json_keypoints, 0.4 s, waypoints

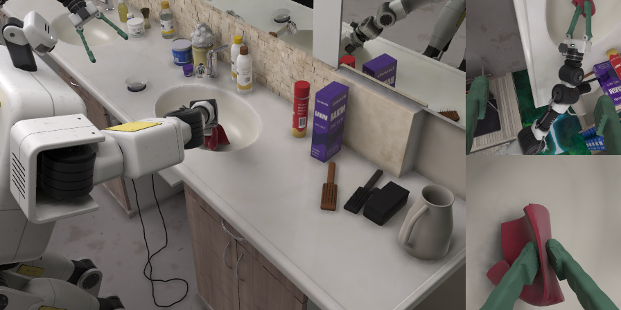R 732 191 819, 35 62 -70, 49 52 70, 7. L 486 381 1173, 19 -68 -71, 92 -13 37, 124. Camera -115 -1143 1953, 46 63 -63, 79 -61 -4
{"right": {"points": [690.2, 117.1, 903.3, 725.4, 184.2, 809.2, 738.9, 198.4, 828.4]}, "left": {"points": [463.2, 463.1, 1258.0, 552.5, 372.2, 1200.2, 420.2, 390.4, 1146.4]}}

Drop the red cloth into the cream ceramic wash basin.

{"right": {"points": [690.2, 117.2, 905.4, 714.4, 172.4, 795.5, 750.0, 210.2, 846.1]}, "left": {"points": [463.3, 463.4, 1257.8, 552.6, 372.5, 1200.0, 420.2, 390.7, 1146.2]}}
